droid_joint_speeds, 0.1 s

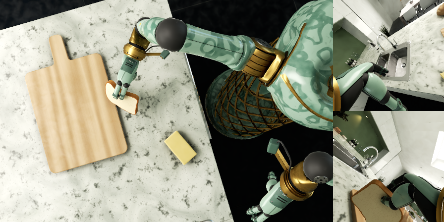R joints 148 52 -69 105 -79 89 20, 304 -458 1037, 65 3 -76, 76 3 65, 5, tips 13 32 103, 18 49 104, 3 50 104. L joints 145 5 83 85 108 87 -102, 359 -36 1243, 0 0 -100, -100 0 0, 81, tips 13 10 103, 18 -89 104, 3 -89 105. Torso joints 759. Camera 338 -295 2053, -5 -3 -100, -48 88 0

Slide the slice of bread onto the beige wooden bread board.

[-0.12, 0.13, 0.62, -0.55, 0.68, -0.81, 0.27, 0.96, 0.000, 0.000, 0.000, 0.000, 0.000, 0.000, 0.000, 0.000, 0.000, 0.00, 0.00, 0.00, 0.00, 0.00, 0.00, 0.00, 0.00, 0.000, 0.000, 0.000, 0.000, 0.000, 0.000, 0.000, 0.000, 0.000, 0.000]
